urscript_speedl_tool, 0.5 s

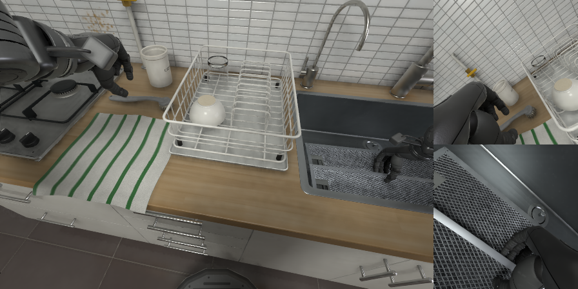R 580 581 354, -6 93 -37, 14 38 92, 37, tips 15 21 124, 21 73 125, 4 73 125, -12 73 121, -27 75 110. L -189 221 355, 5 94 35, -13 35 -93, 14, tips 15 -26 124, 15 -67 125, 7 -43 74, -10 -40 66, -22 -40 59. Base. Head 0 45. Camera 612, 0 76 65, 100 0 0

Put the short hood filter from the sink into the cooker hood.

speedl(in_tool([-0.001, -0.023, 0.010, 0.00, 0.00, 0.00]), a=5) # right
rq_move(188) # right
set_thumb([0.000, 0.000, 0.000]) # right
set_index([0.000, -0.003, 0.001]) # right
set_middle([0.002, -0.003, 0.001]) # right
set_ring([0.000, 0.000, 0.000]) # right
set_little([0.000, 0.000, 0.000]) # right
speedl(in_tool([0.000, 0.000, 0.000, 0.00, 0.00, 0.00]), a=5) # left
rq_move(217) # left
set_thumb([0.000, 0.000, 0.000]) # left
set_index([0.000, 0.000, 0.000]) # left
set_middle([0.000, 0.000, 0.000]) # left
set_ring([0.000, 0.000, 0.000]) # left
set_little([0.000, 0.000, 0.000]) # left
set_base([0.000, 0.000, 0.000])
set_head([0.00, 0.00])
